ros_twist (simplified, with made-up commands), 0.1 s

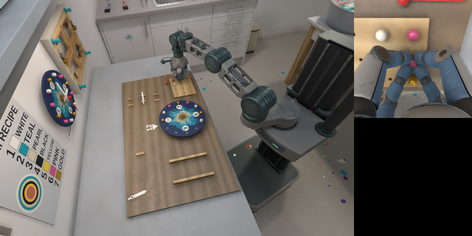R 320 -577 42, 0 0 -100, -89 -46 0, 11, tips 0 -15 157, 15 0 157, 0 15 157, -15 0 157. Base. Camera 786 300 839, -27 -57 -77, -87 50 -6

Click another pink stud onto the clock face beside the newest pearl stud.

twist: {linear: {x: 0.000, y: 0.000, z: 0.000}, angular: {x: 0.00, y: 0.00, z: 0.00}}
gripper: {position: 0.000}
thumb: {thumb_x: 0.000, thumb_y: 0.000, thumb_z: 0.000}
index: {index_x: 0.000, index_y: 0.000, index_z: 0.000}
middle: {middle_x: 0.000, middle_y: 0.000, middle_z: 0.000}
ring: {ring_x: 0.000, ring_y: 0.000, ring_z: 0.000}
cmd_vel: {linear: {x: 0.000, y: 0.000}, angular: {z: 0.00}}
